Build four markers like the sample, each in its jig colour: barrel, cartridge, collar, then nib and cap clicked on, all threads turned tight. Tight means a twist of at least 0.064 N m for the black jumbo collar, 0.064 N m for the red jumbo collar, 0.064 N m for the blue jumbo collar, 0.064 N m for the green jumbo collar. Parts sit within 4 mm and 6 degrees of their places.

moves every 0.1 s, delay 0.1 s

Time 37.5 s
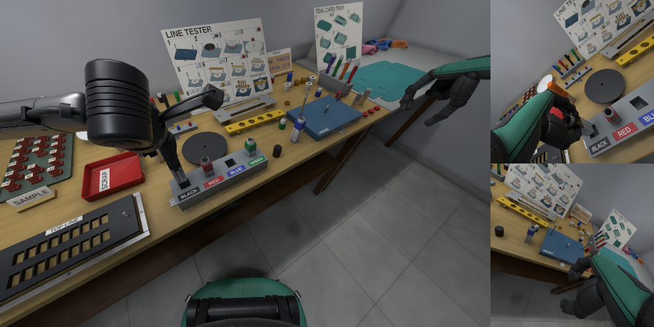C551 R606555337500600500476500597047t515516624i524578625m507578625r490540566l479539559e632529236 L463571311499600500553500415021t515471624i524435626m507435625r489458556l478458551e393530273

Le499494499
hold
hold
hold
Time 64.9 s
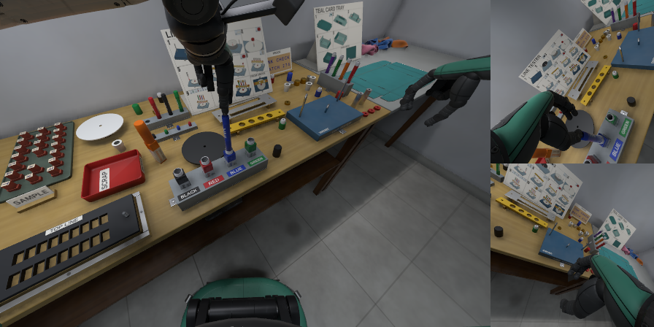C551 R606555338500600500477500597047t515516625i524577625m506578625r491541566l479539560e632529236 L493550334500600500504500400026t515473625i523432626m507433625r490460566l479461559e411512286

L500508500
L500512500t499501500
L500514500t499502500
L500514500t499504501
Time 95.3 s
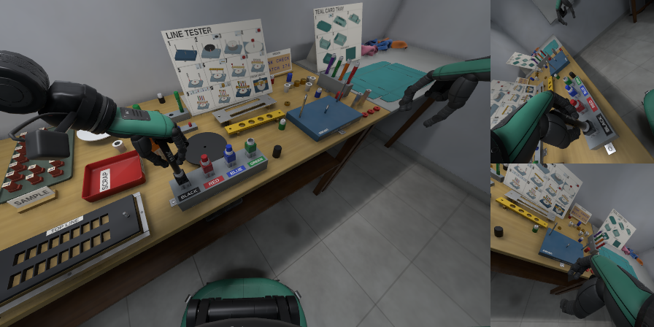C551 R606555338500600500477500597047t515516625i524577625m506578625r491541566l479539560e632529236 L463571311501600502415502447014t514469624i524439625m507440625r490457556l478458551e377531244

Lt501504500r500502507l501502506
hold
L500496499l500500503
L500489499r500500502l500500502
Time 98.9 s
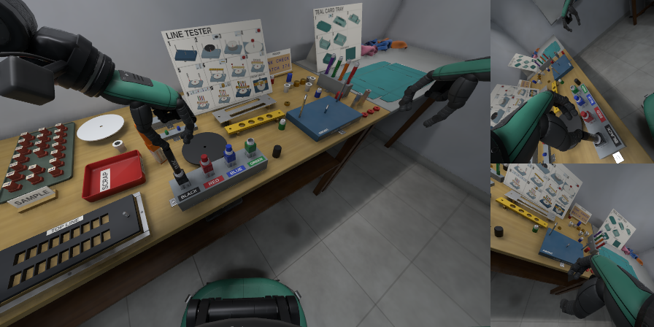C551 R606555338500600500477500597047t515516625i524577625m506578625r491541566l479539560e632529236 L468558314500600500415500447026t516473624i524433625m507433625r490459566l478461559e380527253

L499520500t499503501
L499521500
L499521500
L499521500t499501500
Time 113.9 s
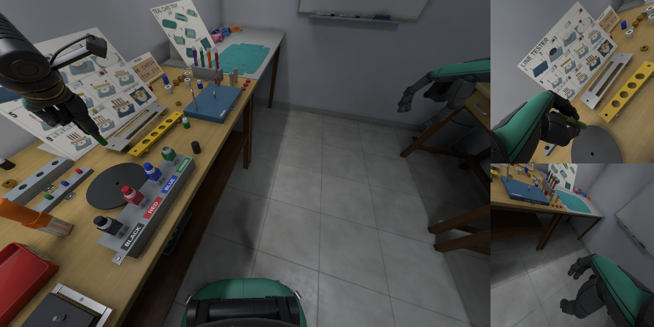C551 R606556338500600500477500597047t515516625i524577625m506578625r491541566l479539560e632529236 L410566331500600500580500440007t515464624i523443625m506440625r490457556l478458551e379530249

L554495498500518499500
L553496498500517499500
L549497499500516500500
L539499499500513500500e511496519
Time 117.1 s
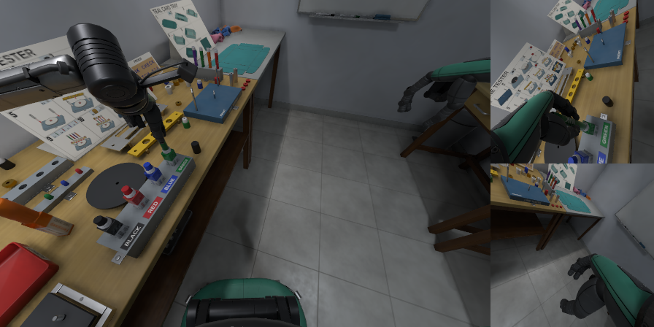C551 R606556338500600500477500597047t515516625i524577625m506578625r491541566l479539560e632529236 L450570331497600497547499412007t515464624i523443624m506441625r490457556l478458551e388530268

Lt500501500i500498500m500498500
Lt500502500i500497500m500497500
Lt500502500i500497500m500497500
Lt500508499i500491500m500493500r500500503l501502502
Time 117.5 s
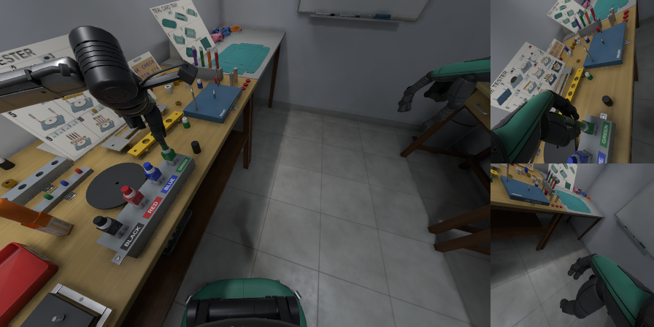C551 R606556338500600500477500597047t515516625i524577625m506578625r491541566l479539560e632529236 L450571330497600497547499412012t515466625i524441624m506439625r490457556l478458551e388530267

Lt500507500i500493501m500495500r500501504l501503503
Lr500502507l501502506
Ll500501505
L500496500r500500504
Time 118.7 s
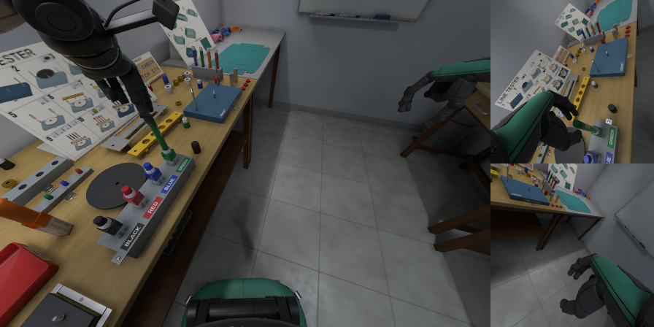C551 R606556338500600500477500597047t515516625i524577625m506578625r491541566l479539560e632529236 L450551331500600499547499412027t514474625i524432625m506433625r490459566l478461559e388523267

L494498511
L496501509
L498502505
L499501502
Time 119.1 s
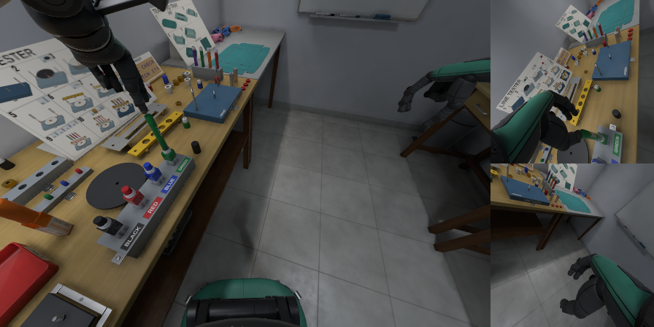C551 R606556338500600500477500597047t515516625i524577625m506578625r491541566l479539560e632529236 L447549334500600500547500412027t514474625i524432625m506433625r490460566l478461559e389523267

hold
hold
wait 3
L500503500
L500507500
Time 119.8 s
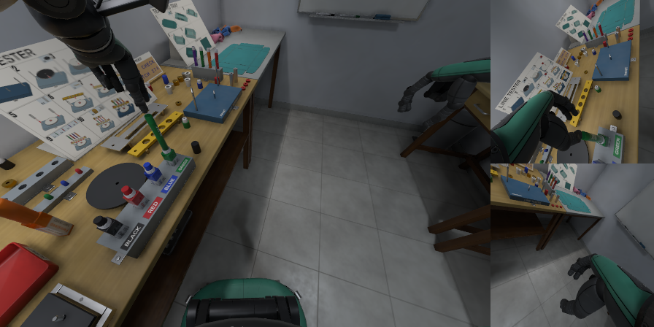C551 R606556338500600500477500597047t515516625i524577625m506578625r491541566l479539560e632529236 L447549335500600500547500412027t514474625i524432625m506433625r490460566l478461559e389523268

L500509499
L500508499
L500510500
L500513501
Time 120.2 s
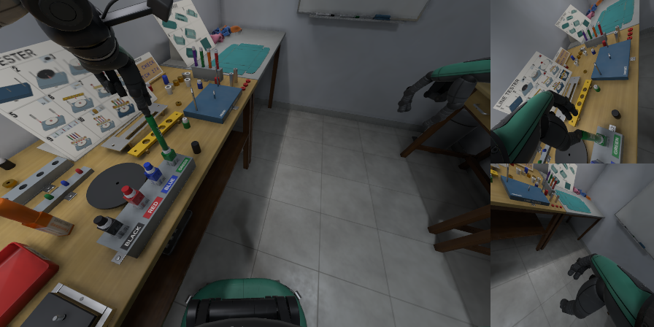C551 R606556338500600500477500597047t515516625i524577625m506578625r491541566l479539560e632529236 L447552336500600500547500412026t515473624i524432625m506433625r490460566l478461559e388524268

L499514501t500501500
L499515500
L499514500
L499514500t499504501
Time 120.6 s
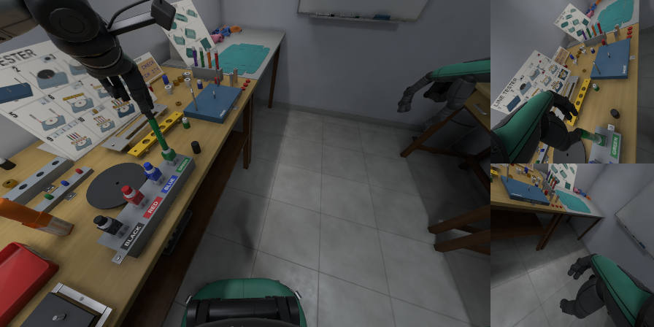C551 R606556338500600500477500597047t515516625i524577625m506578625r491541566l479539560e632529236 L447554336501600500547500412024t516471623i524432625m506433625r490460566l478461559e388525267

L499514500
L498514500t498505502
L498515500t498506502
L499517500t498506502
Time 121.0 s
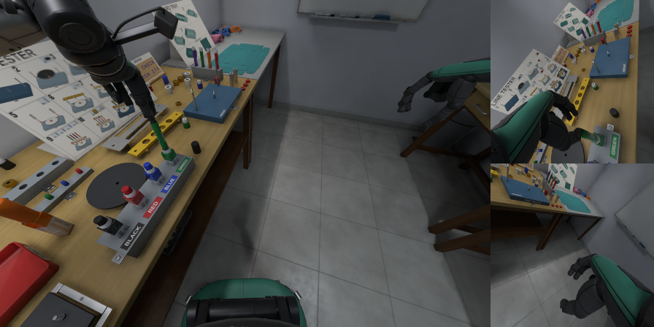C551 R606556338500600500477500597047t515516625i524577625m506578625r491541566l479539560e632529236 L447557336501600500547500412024t516471623i524432625m506433625r490460566l478461559e388526267

L499520500t498506501
L499523500
L498524500t498503501
L498525500
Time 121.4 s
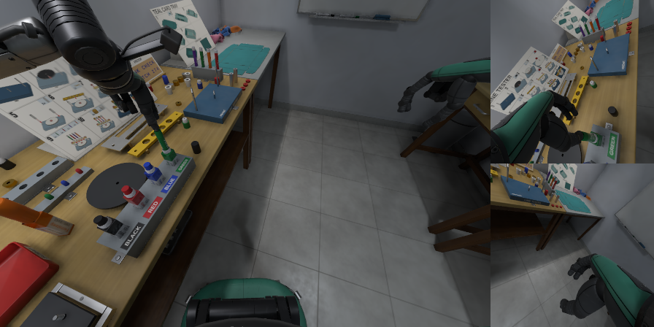C551 R606556338500600500477500597047t515516625i524577625m506578625r491541566l479539560e632529236 L447562336501600500547499412029t515476625i524432625m506433625r490460566l478461559e387528267

L499525500e497506497
L499525500t499500500e499503498
L499525500t499500500e498505498
L499525499
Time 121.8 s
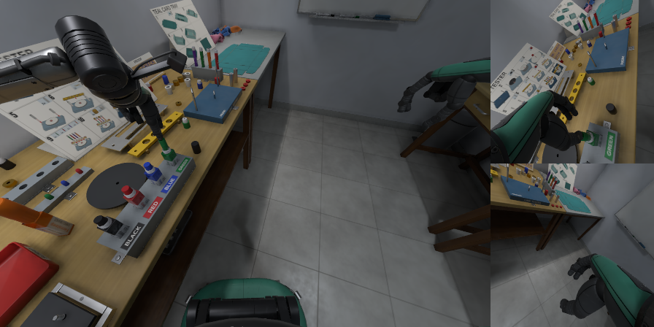C551 R606556338500600500477500597047t515516625i524577625m506578625r491541566l479539560e632530236 L447570336501600500547499411028t514475625i524432625m506433625r490460566l478461559e387530266

L499522499
L499517500t500501500
L499515500
L499513499
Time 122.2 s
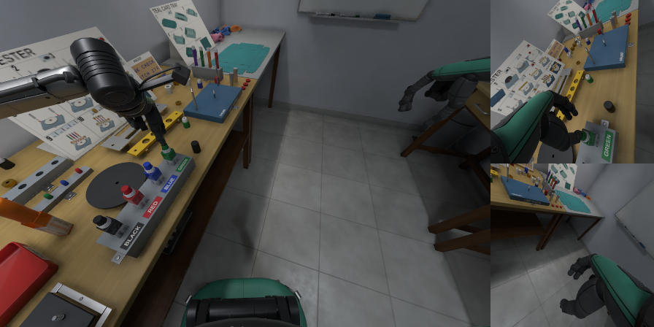C551 R606555338500600500477500597047t515516625i524577625m506578625r491541566l479539560e632529236 L447574336501600500546499411027t514474624i524432625m506433625r490460566l478461559e387531266

L498513500
Lt501502501
L498513500
Lt502502501
L498512500t502506501i500496500m500496500
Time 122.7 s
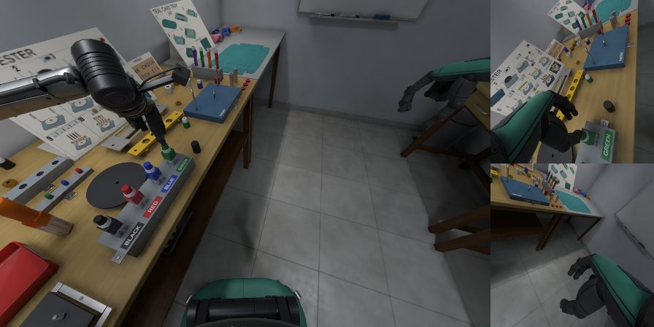C551 R606555338500600500477500597047t515516625i524577625m506578625r491541566l479539560e631529236 L447574336501600500546499411026t514474624i524432625m506433625r490460566l478461559e386531266

L498504500t502510501i500494500m500494500
L498495502500501501500t502511501
L499486509501505501500t501510501
L499481517501509501500t500502500
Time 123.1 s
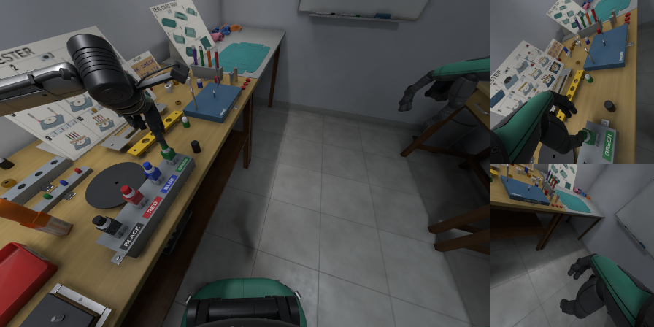C551 R606555338500600500477500597047t515516625i524577625m506578625r491541566l479539560e632529235 L447572336501600499545499411040t516482625i524427625m506427625r490460566l478461559e387531265

L499489524501513501500t499497500
L498500529501517500500
L498507531501518499500
L498509532500518499500e503502504
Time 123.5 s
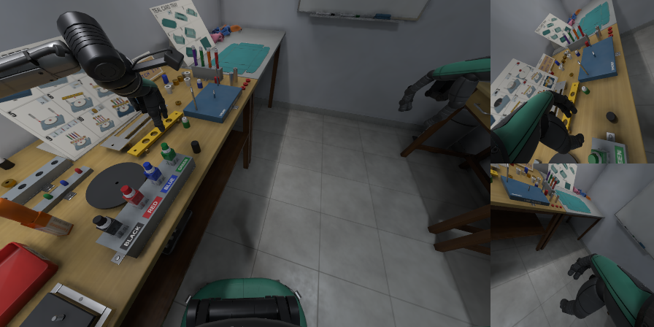C551 R606555338500600500477500597047t515516625i524577625m506578625r491541566l479539560e632529236 L446569347500600500525500403040t515481625i524426625m506427625r490460566l478461559e387530267

L498511531500518500500e504502505
L498512530501518500500e506504508
L499514529501518500500e507506509
L498514530501518500500e508506510
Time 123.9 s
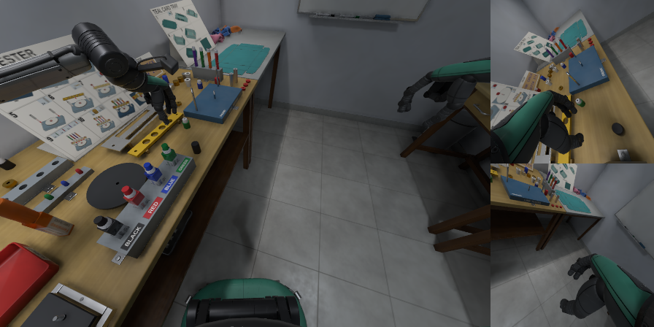C551 R606556338500600500477500597047t515516625i524577625m506578625r491541566l479539560e632529236 L446574359500600499502499400039t515480625i524426625m506427625r490460566l478461559e390532270

L498513530501518499500
L498515529501518499500
L499514529501518500500
L499515528501518500500
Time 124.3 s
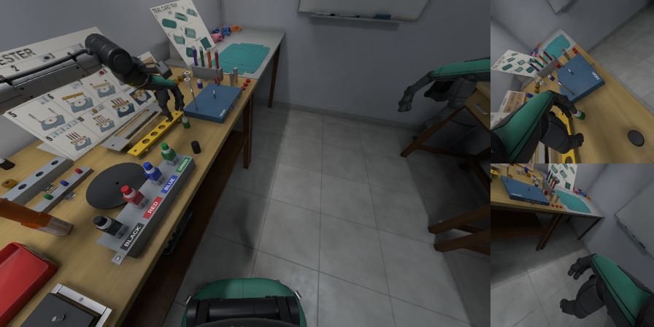C551 R606555338500600500477500597047t515516625i524577625m506578625r491541566l479539560e632529236 L445581373500600500472500404039t515480625i524426625m506427625r490460566l478461559e394535275

L499516526501517499500
L498515524500514499500
L499513517500510500500
L500510509501506500500
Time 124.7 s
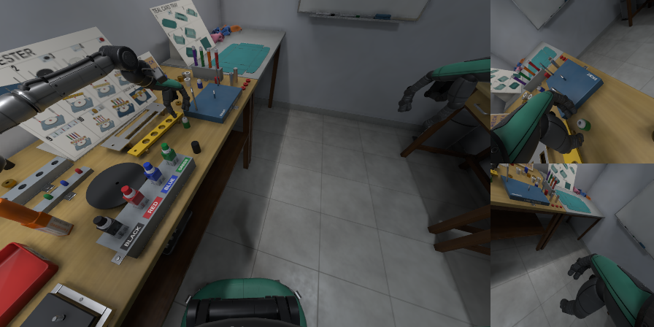C551 R606556338500600500477500597047t515516625i524577625m506578625r491541566l479539560e632529236 L444587384501600499451499413039t515480625i524426625m506427625r490460566l478461559e404539283

L500507504501503500500
L499504502
hold
L500500500
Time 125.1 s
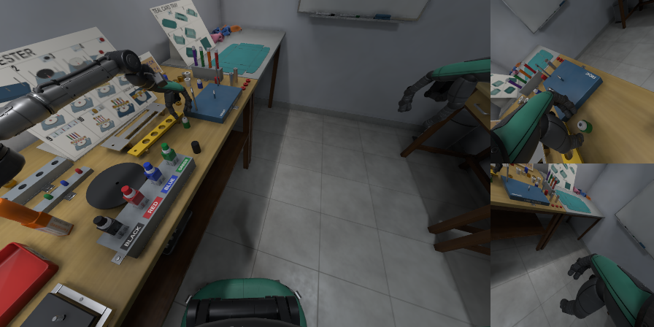C551 R606556338500600500477500597047t515516625i524577625m506578625r491541566l479539560e632529236 L444590386501600500447500415039t515480625i524426625m506427625r490460566l478461559e407541285

hold
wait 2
L500506500
L501513500
L502519499
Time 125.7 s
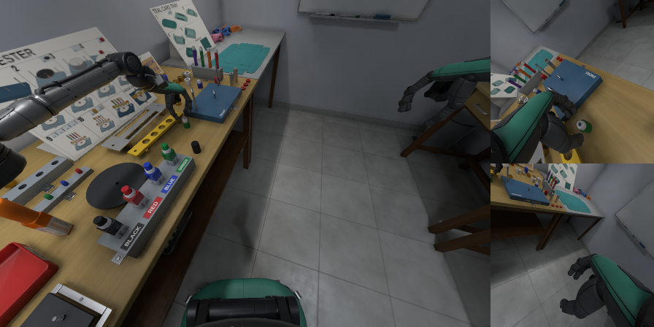C551 R606556338500600500477500597047t515516625i524577625m506578625r491541566l479539560e632529236 L444591386501600500447500415039t515480625i524426625m506427625r490460566l478461559e407541285

L501522500
L500520500
L500515500
L500508500e501500500
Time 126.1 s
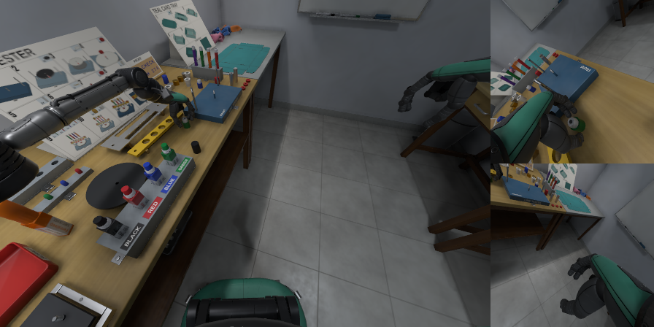C551 R606556338500600500477500597047t515516625i524577625m506578625r491541566l479539560e632529236 L445600386501600500447500415039t515480625i524426625m506427625r490460566l478461559e408545285

hold
hold
hold
Lt500496500i500503500m500502500
Lt500494500i500505500m500504500
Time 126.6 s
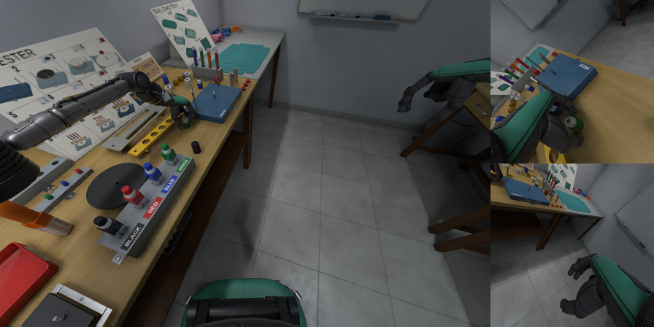C551 R606556338500600500477500597047t515516625i524577625m506578625r491541566l479539560e632529236 L445602386501600500447500415039t515480625i524426625m506427625r490460566l478461559e409545286

Li500505500m500504500
Lt500495500i500505500m500504500
Lt500495500i500505500m500504500
Lt500495500i500505500m500504500
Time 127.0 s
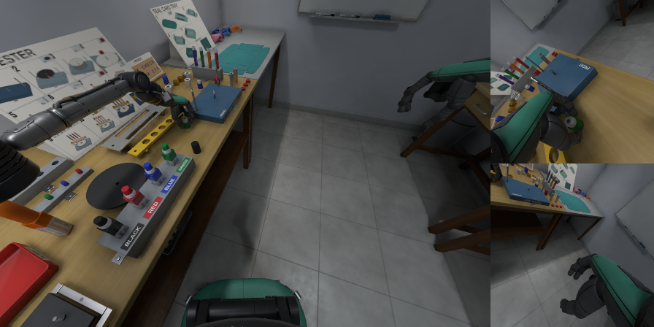C551 R606556338500600500477500597047t515516625i524577625m506578625r491541566l479539560e632529236 L445602386501600500447500415028t515474625i524432625m506431625r490460566l478461559e409545286

Lt500495500i500506500m500504500
Lt500500499i500501499m500505500
Lt500496498i500502499m500501499
Lt501490497i499504499m500502499r500499498l501500499
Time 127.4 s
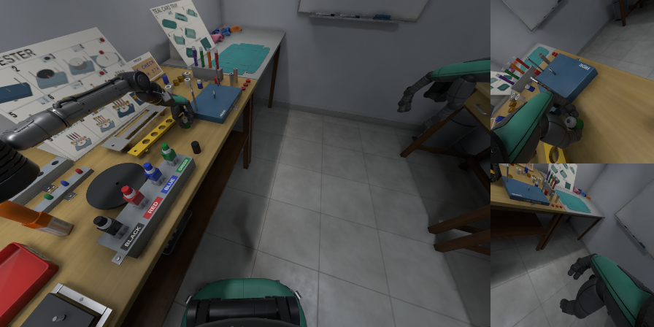C551 R606556338500600500477500597047t515516625i524577625m506578625r491541566l479539560e632529236 L445602386501600500447500415022t515472625i524436626m506435625r490460566l478461559e409545286

Lt501484496i499506499m500503498r500500497l501500497
Lt501489498i499505499
Li499506498r500500497
Lm500505498r500500497l501499498
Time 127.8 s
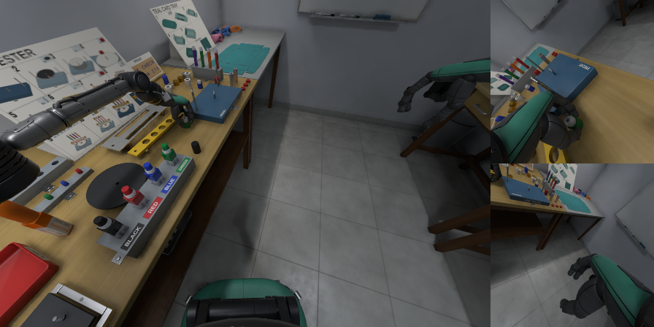C551 R606556338500600500477500597047t515516625i524577625m506578625r491541566l479539560e632529236 L445602386501600500447500415020t515470624i524436626m506434625r490460563l479461557e409545286

L500498500l501499498
L500491499t501489497r500500497l500499498
L500482498l500500498
L500472492500495500500r500499497l500500498
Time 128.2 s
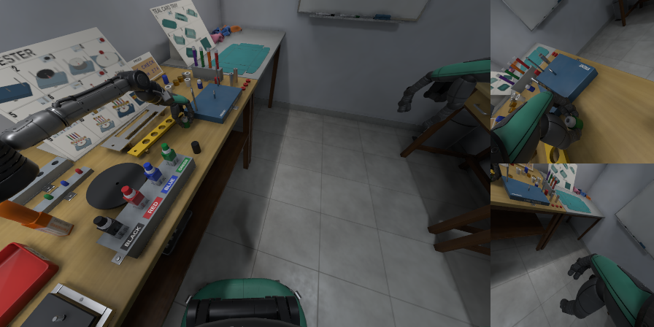C551 R606556338500600500477500597047t515516625i524577625m506578625r491541566l479539560e632529236 L445600386501600500447500415020t515470624i524436625m506435625r490460560l479460555e408545285

L501467484500490500500t502488497l500500498
L502467478500486500500i499507498m500505498l500499498
L502471474500483500500t502486496m500506498r499499498
L502475472499482500500
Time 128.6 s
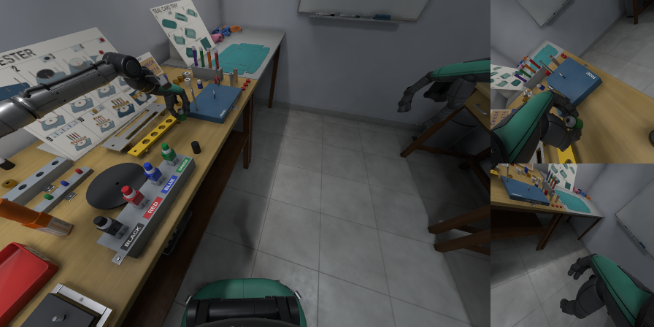C551 R606556338500600500477500597047t515516625i524577625m506578625r491541566l479539560e632529236 L445587380500600500459501409020t515470624i524436625m506434625r491459558l479460552e400539280

L503476471499482500500r499499499l500499499e483485484
L503478470499482500500r500498499e486486486
L503480468499482500500e489489488
L503483467499482500500
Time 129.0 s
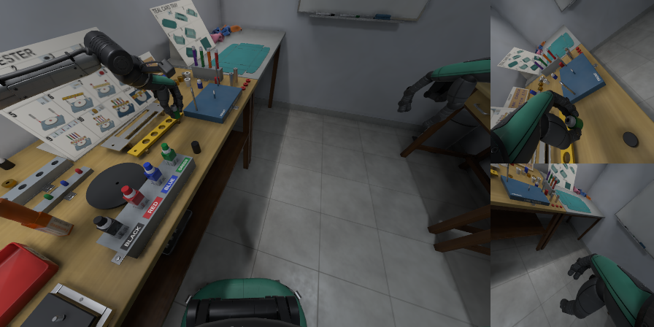C551 R606556338500600500477500597047t515516625i524577625m506578625r491541566l479539560e632529236 L446577367500600501484501401020t515470624i524436625m506434625r490458556l478458551e392533273

L503485465499482500500
L503487464499482500500
L504489464499483500500
L504490464499483500500
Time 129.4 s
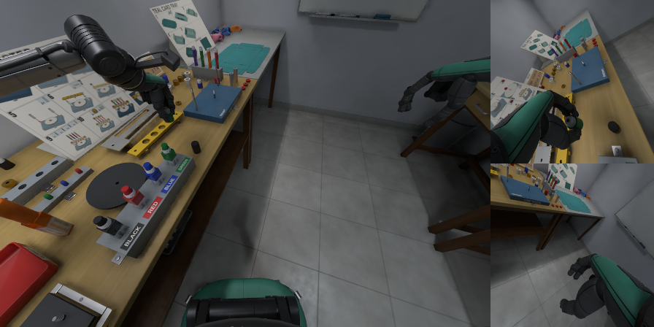C551 R606556338500600500477500597047t515516625i524577625m506578625r491541566l479539560e632529236 L448570352500600501511501401020t515470624i524436625m506434625r490457556l478458551e388530267

L503492464499482500500
L503496466498483500500e499494498
L503500469498486500500
L503504478499490501500
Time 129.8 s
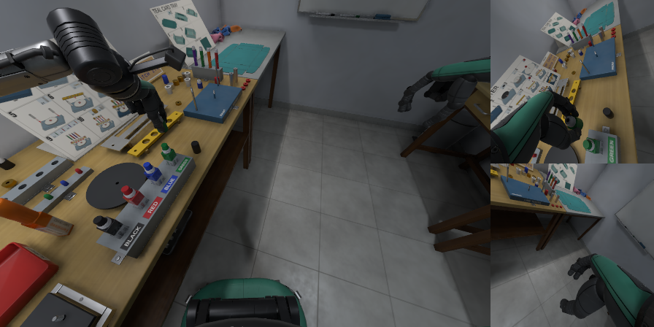C551 R606556338500600500477500597047t515516625i524577625m506578625r491541566l479539560e632529236 L449567339501600502534501406020t515470624i524436625m506434625r490457556l478458551e387529265

L502507487499494501500
L501506494498497500500
L500503497
hold
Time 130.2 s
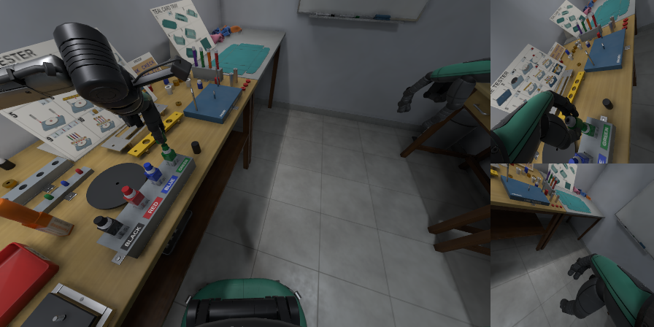C551 R606556338500600500477500597047t515516625i524577625m506578625r491541566l479539560e632529236 L450569331500600501546501411020t515470624i524436625m506434625r490457556l478458551e387529265

hold
hold
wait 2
L500503500502500500500
L501507499503500500500
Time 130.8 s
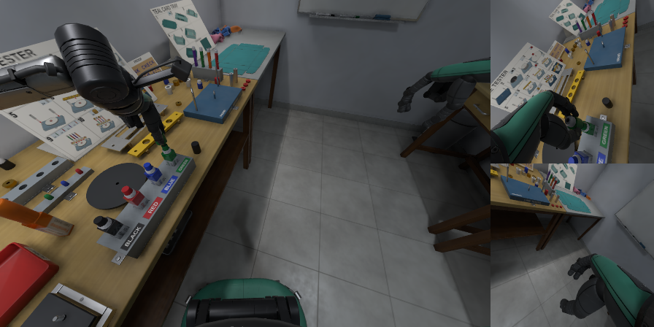C551 R606556338500600500477500597047t515516625i524577625m506578625r491541566l479539560e632529236 L450569330500600500546500411020t515470624i524436625m506434625r490457556l478458551e387529265

L500508499
L500508500501500499500
L500508500
L500508500
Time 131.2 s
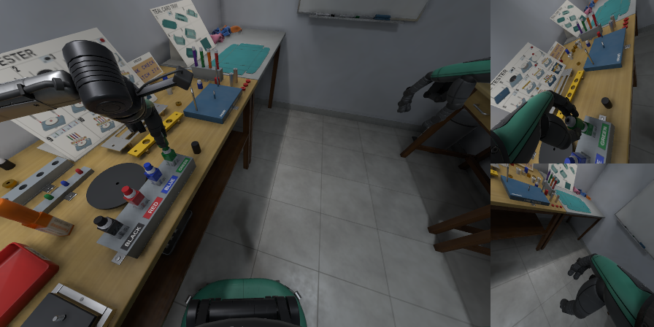C551 R606556338500600500477500597047t515516625i524577625m506578625r491541566l479539560e632529236 L450572330500600502546502411020t515470624i524436625m506434625r490457556l478458551e386530264

L500506500
L500505500
L500504499
L500504499
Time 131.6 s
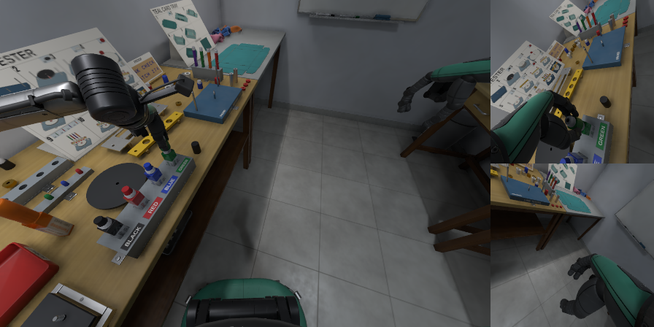C551 R606556338500600500477500597047t515516625i524577625m506578625r491541566l479539560e632529236 L450575330501600503546502411020t515470624i524436625m506434625r490457556l478458551e386532264

L500504500
L500503500
hold
L500501500
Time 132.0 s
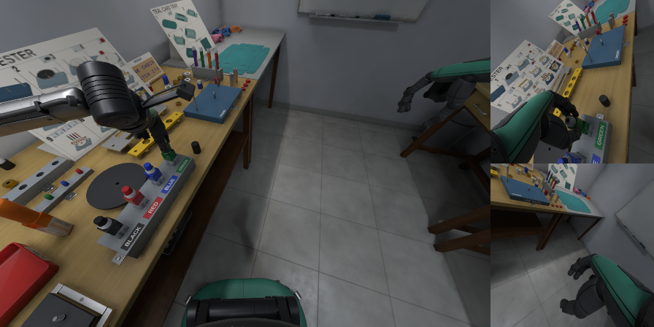C551 R606556338500600500477500597047t515516625i524577625m506578625r491541566l479539560e632529236 L450577330501600503546502411020t515470624i524436625m506434625r490457556l478458551e386532264

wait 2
L500501499500503501500t503487497i498508498
L500501499500509501500
L500501499500526500500
L500502499500544501500
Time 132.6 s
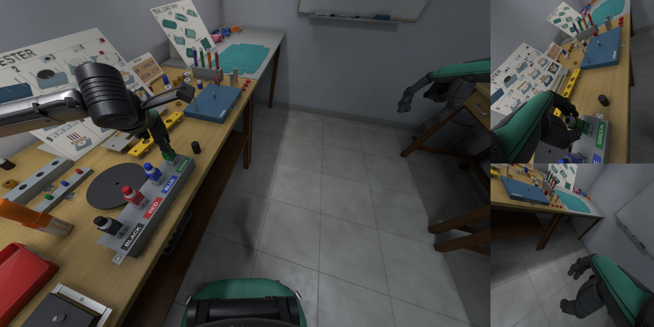C551 R606556338500600500477500597047t515516625i524577625m506578625r491541566l479539560e632529236 L450577330500600503543503410020t516470624i524436625m506435625r490457556l478458551e385532263

L499502499500551501500t501488496
L499501499500552501500
L499501500501550501500e493497480
L499501501501548500500
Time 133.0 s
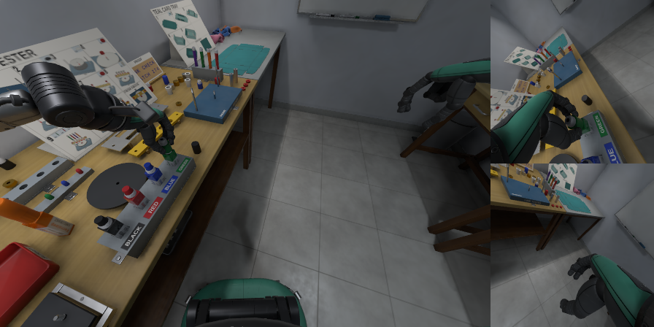C551 R606556338500600500477500597047t515516625i524577625m506578625r491541566l479539560e632529236 L450577330500600502473502404020t517470624i524436625m506435624r490457556l478458551e379533249

L499501501501547500500
L499501500501547500500t500488497i499507498m500505499
L499501500500548501500
L499500500500551501500
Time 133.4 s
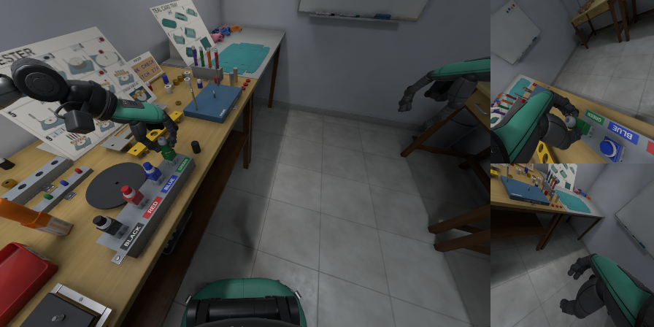C551 R606555338500600500477500597047t515516625i524577625m506578625r491541566l479539560e632529236 L450577330500600503417502444020t517470624i524436625m506435625r490457556l478458551e379532249

L500500501500553501500e518502537
L500500501500554501500
L500500501500554501500
L500501500500554501500e530501541
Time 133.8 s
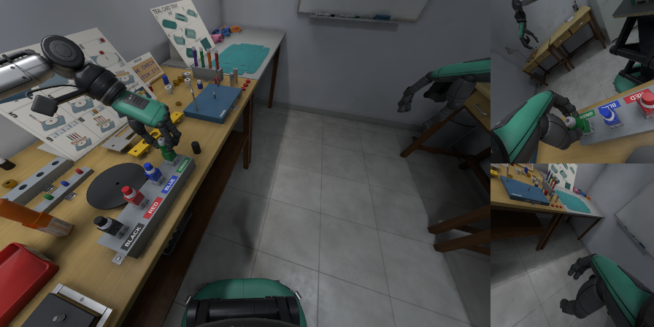C551 R606556338500600500477500597047t515516625i524577625m506578625r491541566l479539560e632529236 L449577330500600503401500517020t516470624i524436625m506435625r490457556l478458551e386534263

L501500500500554502500
L501500501501554502500
L501500501501550502500e530489527
L500500500500540502500e523481519
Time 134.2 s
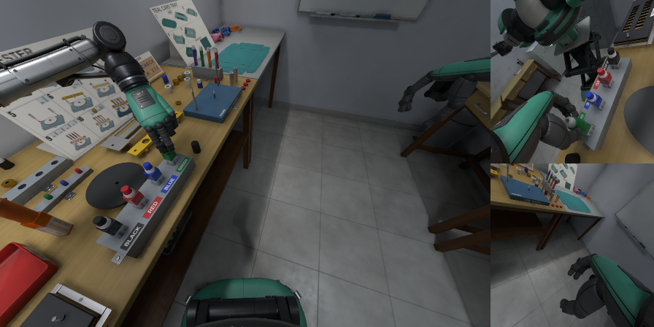C551 R606555338500600500477500597047t515516625i524577625m506578625r491541566l479539560e632529236 L450577330502600504443498582020t516471624i524436625m506435625r490457556l478458551e398534279

L500500500500527502500e515483511
L500500500500513501500t499487497
hold
hold
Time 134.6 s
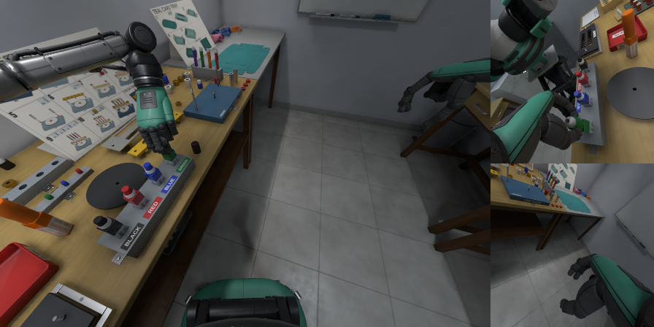C551 R606556338500600500477500597047t515516625i524577625m506578625r491541566l479539560e632529236 L449577331501600503481497598020t516471624i524436625m506435625r490457556l478458551e405528285

hold
L500500500500497500500t500492498i499504499m500503499e499497499
L500500500500490500500t500499500i500501500m500501500e496493497
L500500500500473499500t500501500i500499500m500499500e487494490
